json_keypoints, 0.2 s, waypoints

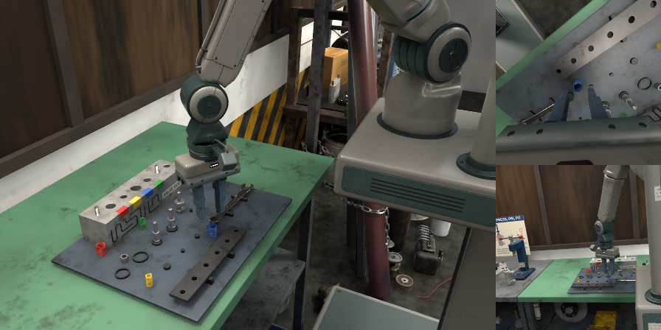R 369 366 76, -1 -1 -100, 49 87 -1, 31. Base. Camera -16 968 556, 40 -79 -47, -89 -45 0
{"arm": {"points": [370.5, 366.6, 195.7, 356.9, 343.3, 76.0, 382.0, 387.7, 75.4]}, "base": [0.0, 0.0, 0.000]}

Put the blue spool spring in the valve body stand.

{"arm": {"points": [370.1, 366.2, 191.7, 356.4, 343.1, 71.9, 381.7, 387.4, 71.4]}, "base": [-0.1, 0.0, 0.000]}
